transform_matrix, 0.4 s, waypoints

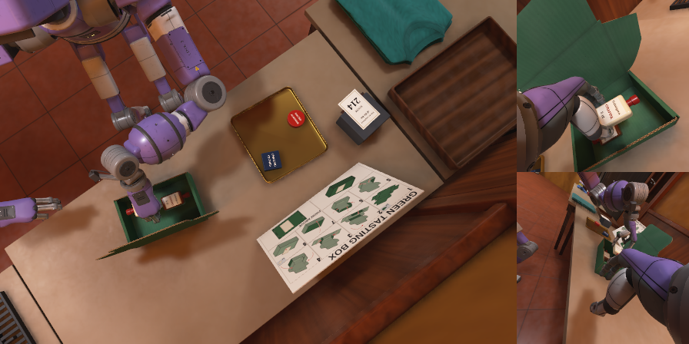R 461 -301 137, 3 17 -98, 20 96 17, 58, tips 15 11 124, 24 83 126, 6 83 125, -10 40 66. L 563 -22 119, -9 1 -100, -100 3 9, 41, tips 15 -19 124, 23 -75 125, 6 -76 125, -10 -42 56. Base. Camera 747 243 1179, -14 6 -99, 38 92 0
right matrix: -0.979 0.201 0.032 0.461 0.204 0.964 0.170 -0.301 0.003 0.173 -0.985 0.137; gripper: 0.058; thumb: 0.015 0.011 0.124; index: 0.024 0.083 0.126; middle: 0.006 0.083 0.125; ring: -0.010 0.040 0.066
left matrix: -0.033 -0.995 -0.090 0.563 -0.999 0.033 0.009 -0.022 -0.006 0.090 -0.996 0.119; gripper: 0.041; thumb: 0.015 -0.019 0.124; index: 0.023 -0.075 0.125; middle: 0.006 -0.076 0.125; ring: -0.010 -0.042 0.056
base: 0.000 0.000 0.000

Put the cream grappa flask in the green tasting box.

right matrix: -0.979 0.202 0.033 0.461 0.204 0.964 0.172 -0.301 0.003 0.175 -0.985 0.137; thumb: 0.015 0.010 0.124; middle: 0.006 0.084 0.125
left matrix: -0.007 -0.996 -0.091 0.565 -1.000 0.007 0.006 -0.031 -0.005 0.091 -0.996 0.118; gripper: 0.026; thumb: 0.015 -0.035 0.121; index: 0.023 -0.067 0.124; middle: 0.006 -0.068 0.123; ring: -0.011 -0.043 0.055
